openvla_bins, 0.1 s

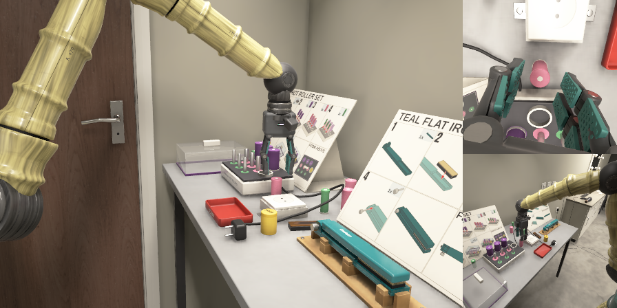R 124 32 1125, -1 97 23, -100 0 -4, 51. Camera 1240, 1 -97 -23

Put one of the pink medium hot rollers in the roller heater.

128 130 129 128 128 128 116
